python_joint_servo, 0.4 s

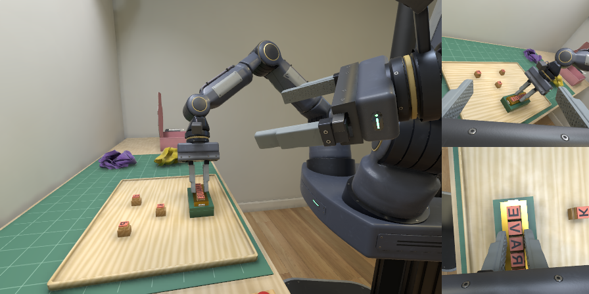R joints -26 57 1 76 4 51 100, 499 102 58, -9 37 -93, 97 26 1, 23. L joints 69 -9 5 126 69 80 72, 345 338 268, 82 -53 -23, -40 -81 44, 110. Torso joints 423. Camera 405 641 285, 7 -98 -21, -100 -7 0
right.servo_j([-0.445, 0.992, 0.020, 1.325, 0.061, 0.895, 1.742])
right.gripper.move(0.023)
left.servo_j([1.200, -0.148, 0.090, 2.206, 1.212, 1.397, 1.259])
left.gripper.move(0.110)
torso.move(0.423)

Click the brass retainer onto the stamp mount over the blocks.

right.servo_j([-0.453, 0.985, 0.016, 1.324, 0.061, 0.905, 1.748])
right.gripper.move(0.046)
left.servo_j([1.200, -0.151, 0.090, 2.205, 1.211, 1.399, 1.261])
